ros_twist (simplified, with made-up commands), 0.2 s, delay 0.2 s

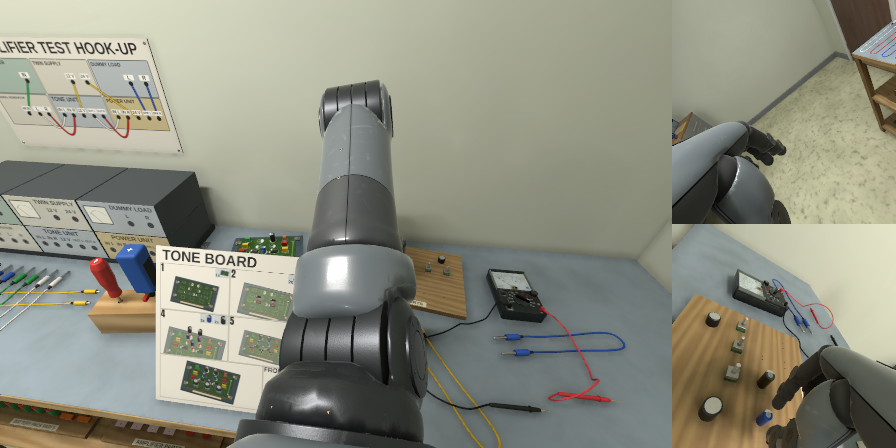R -10 -689 57, -5 0 -100, -83 55 4, 7, tips 16 30 123, 25 63 125, 6 44 75, -13 40 66. L 556 242 384, 0 0 -100, -100 0 0, 96, tips 17 13 122, 29 -106 123, 6 -107 125, -18 -107 121. Base. Head -83 35. Camera 61 -87 608, 10 -81 -58, -99 -12 0

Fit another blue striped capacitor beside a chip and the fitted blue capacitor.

right_twist: {linear: {x: -0.004, y: 0.000, z: -0.042}, angular: {x: 0.00, y: 0.00, z: 0.00}}
right_gripper: {position: 0.011}
right_thumb: {thumb_x: 0.000, thumb_y: 0.000, thumb_z: 0.000}
right_index: {index_x: 0.000, index_y: 0.000, index_z: 0.000}
right_middle: {middle_x: 0.000, middle_y: 0.000, middle_z: 0.000}
right_ring: {ring_x: 0.000, ring_y: 0.000, ring_z: 0.000}
left_twist: {linear: {x: 0.000, y: 0.000, z: 0.000}, angular: {x: 0.00, y: 0.00, z: 0.00}}
left_gripper: {position: 0.096}
left_thumb: {thumb_x: 0.000, thumb_y: 0.000, thumb_z: 0.000}
left_index: {index_x: 0.000, index_y: 0.000, index_z: 0.000}
left_middle: {middle_x: 0.000, middle_y: 0.000, middle_z: 0.000}
left_ring: {ring_x: 0.000, ring_y: 0.000, ring_z: 0.000}
cmd_vel: {linear: {x: 0.000, y: 0.000}, angular: {z: 0.00}}
head: {pan: 0.00, tilt: 0.00}
